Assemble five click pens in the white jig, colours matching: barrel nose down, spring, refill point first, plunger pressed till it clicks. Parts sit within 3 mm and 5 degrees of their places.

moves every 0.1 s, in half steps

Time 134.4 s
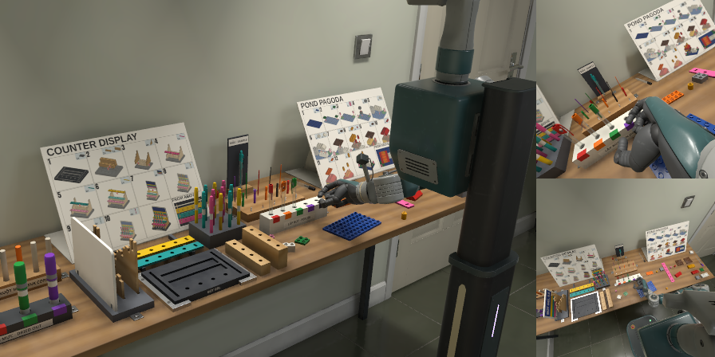C522 R545678648414550500501503600015t517526606i518568608m506543574r490540566l479539560e657652664

B499462500
B499458500
B499454500
B500450500
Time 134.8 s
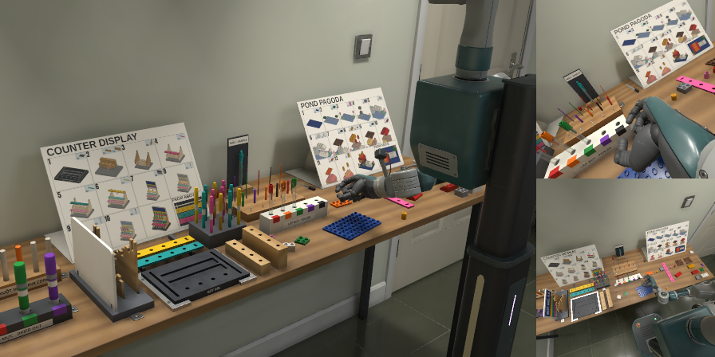C522 R559678660414550500501503600015t517526606i518568608m506543574r490540566l479539560e671652675

B500448500
B499448500
B499449500
B499450500
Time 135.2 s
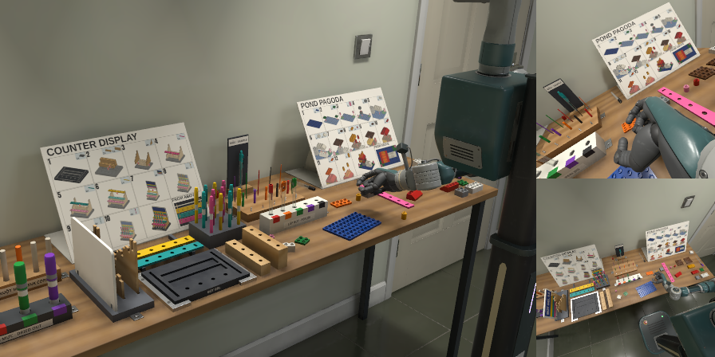C522 R577678674414550500501503600015t517526606i518568608m506543574r490540566l479539560e688652689

B500453500
B500458500
B500464500
B499470500
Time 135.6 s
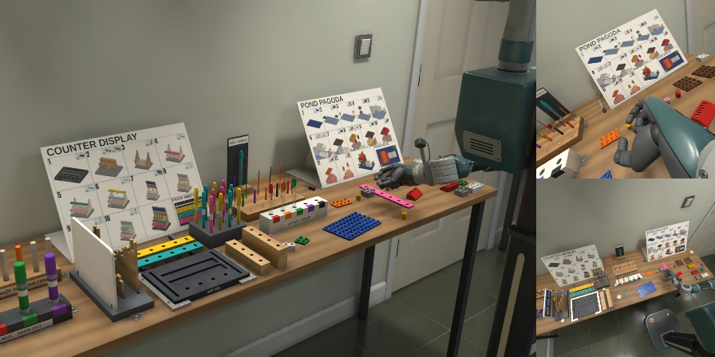C522 R591678686414550499501503600015t517526606i518568608m506543574r490540566l479539560e703652701

B499476500
B500484500
B500492500
hold
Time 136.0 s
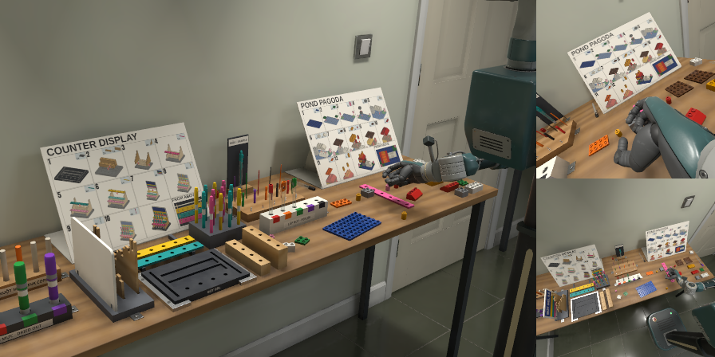C522 R598678691414550499501503600015t517526606i518568608m506543574r490540566l479539560e709652706

hold
hold
hold
hold
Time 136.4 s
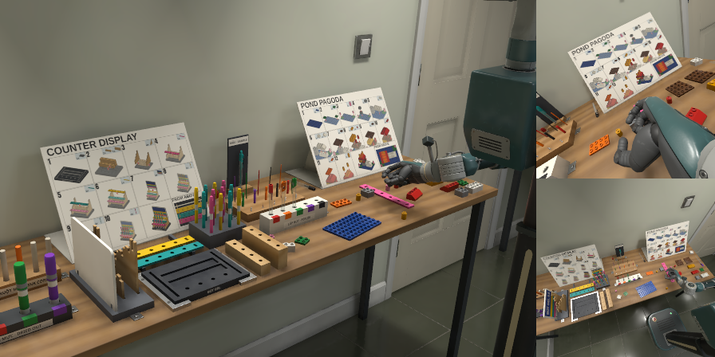C522 R597678691414550500501503600015t517526606i518568608m506543574r490540566l479539560e709652706

hold
hold
R503498500i500499499
R515494514t500501500i500498499
